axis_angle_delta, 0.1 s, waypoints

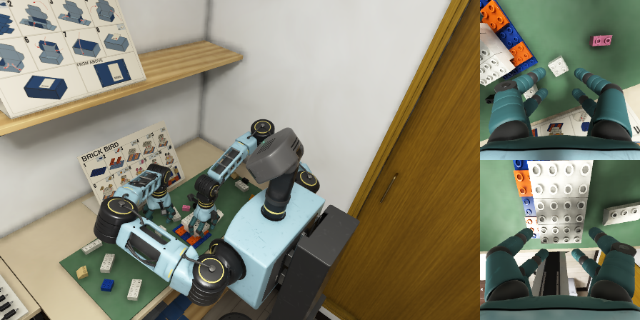R 337 -61 66, -2 -1 -100, -1 -100 1, 80, tips 18 -47 131, 19 50 131, -19 27 129, -19 -27 130. L 482 38 84, 0 0 -100, 48 88 0, 41, tips 18 28 131, 19 -28 131, -19 -28 131, -19 28 131. Base. Camera -180 582 1027, 43 -68 -59, -78 -61 14

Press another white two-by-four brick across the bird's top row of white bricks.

right position: 0.0 -0.1 1.3; rotation: 0.78 0.60 0.16 0.1; gripper: 8.0; thumb: 0.0 0.2 0.0; index: 0.0 -0.1 0.0; middle: 0.0 1.5 0.1; ring: 0.0 -1.4 0.1
left position: 0.6 -2.7 -0.7; rotation: -0.02 -0.01 1.00 3.0; gripper: 4.1; thumb: 0.0 0.0 0.0; index: 0.0 -0.2 0.0; middle: 0.0 -0.1 0.0; ring: 0.0 0.0 0.0
base: 0.0 0.0 0.0
